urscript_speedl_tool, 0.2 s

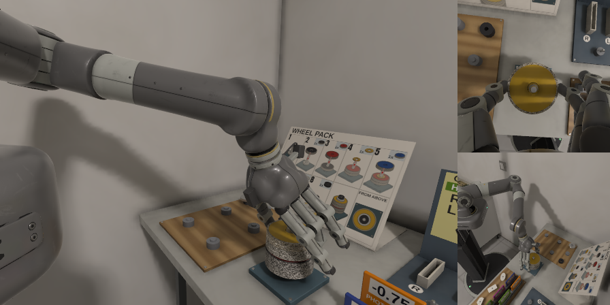R 128 269 486, 35 90 25, 61 -3 -79, 92, tips 0 -60 176, 30 94 176, 0 55 178, -30 100 174. Base. Camera 374, 0 21 98, 100 -1 0

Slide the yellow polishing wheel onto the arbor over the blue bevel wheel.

speedl(in_tool([-0.002, -0.001, 0.004, 0.00, 0.00, 0.00]), a=5)
rq_move(125)
set_thumb([0.000, -0.106, 0.034])
set_index([0.000, 0.049, -0.020])
set_middle([0.000, 0.114, 0.054])
set_ring([0.000, 0.037, -0.026])
set_base([0.000, 0.000, 0.00])
